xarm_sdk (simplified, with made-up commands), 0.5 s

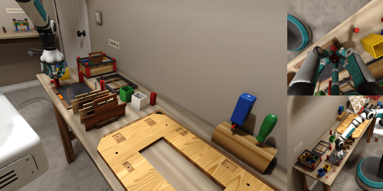R 462 561 86, 2 6 -100, 99 -14 1, 16, tips 0 -19 146, 16 -5 145, 7 12 144, -8 12 144, -14 -4 144. Base. Camera 118 -327 484, 68 54 -51, 65 -76 7
arm.set_servo_cartesian([462.2, 560.6, 85.9, 179.2, -3.9, 82.1])
arm.set_gripper_position(84)
arm.move_thumb(0.0, -19.0, 145.5)
arm.move_index(15.6, -5.3, 145.4)
arm.move_middle(7.4, 12.1, 144.1)
arm.move_ring(-7.7, 11.9, 144.1)
arm.move_little(-14.4, -3.9, 144.5)
base.move(0.0, 0.0, 0.0)

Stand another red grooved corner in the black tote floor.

arm.set_servo_cartesian([461.8, 560.2, 73.8, 179.1, -4.0, 82.1])
arm.set_gripper_position(5)
arm.move_thumb(-0.5, -0.5, 133.5)
arm.move_index(-6.9, 0.7, 128.9)
arm.move_middle(5.8, -2.9, 135.6)
arm.move_ring(-4.9, -1.7, 136.1)
arm.move_little(3.6, -2.5, 133.0)
